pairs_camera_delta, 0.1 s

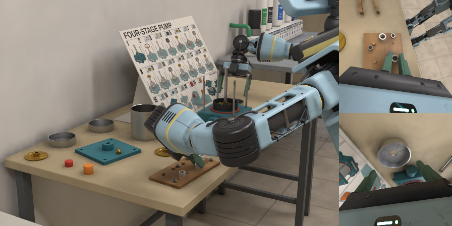R 265 -89 2179, -21 97 -9, 87 14 -48, 110. L 86 148 1555, 54 59 60, 60 23 -76, 17. Base. Camera 638, 0 -95 -30

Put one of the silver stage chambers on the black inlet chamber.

R: position x=+0 y=+0 z=+0 | L: position x=+0 y=-23 z=-7 rotation rx=+0.0 ry=-0.5 rz=-0.1 grip=-17 | base forward=+0 left=+0 turn_left=+0.0
